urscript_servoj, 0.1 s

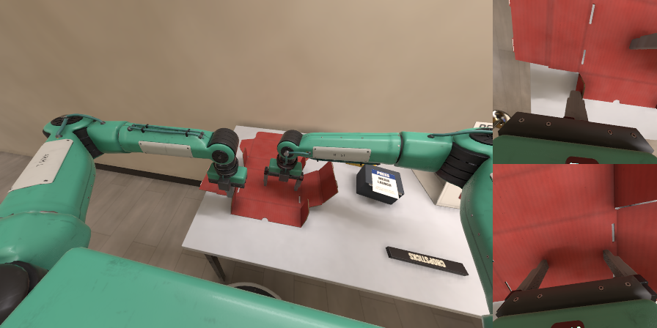R joints 93 21 -107 99 -90 74 -103, 551 -34 15, 0 0 -100, 1 -100 0, 110. L joints 86 43 -91 127 85 -88 84, 434 137 72, 0 -1 -100, -1 -100 1, 0. Torso joints 514. Base. Camera 132 17 546, 68 15 -72, 21 -98 0
servoj([1.6152, 0.3705, -1.8594, 1.7214, -1.5714, 1.2943, -1.8030]) # right
rq_move(0) # right
servoj([1.5004, 0.7442, -1.5915, 2.2171, 1.4906, -1.5344, 1.4676]) # left
rq_move(255) # left
set_torso([0.514])
set_base([0.000, 0.000, 0.0000])

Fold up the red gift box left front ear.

servoj([1.5977, 0.3740, -1.8667, 1.7165, -1.5823, 1.2745, -1.8108]) # right
servoj([1.4443, 0.7168, -1.5753, 2.2039, 1.4506, -1.4462, 1.4807]) # left
set_torso([0.513])
set_base([0.000, 0.000, 0.0004])
